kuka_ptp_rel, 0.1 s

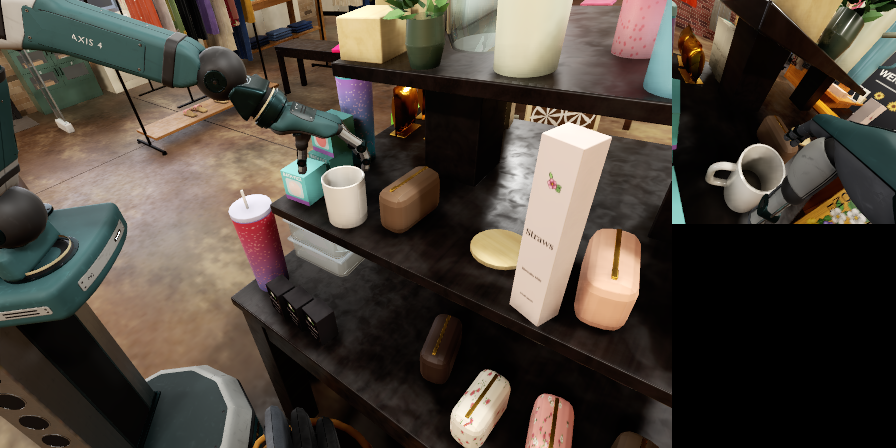R joints 1 16 101 19 15, 665 10 131, 15 15 -98, 97 -22 11, 96, tips 15 -12 123, 21 106 124, 4 106 125. Torso joints 602. Camera 687 -625 474, -4 80 -60, 99 -5 -13

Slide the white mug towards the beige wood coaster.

PTP_REL {A1 0.26, A2 -0.07, A3 0.35, A4 -0.35, A5 2.91}
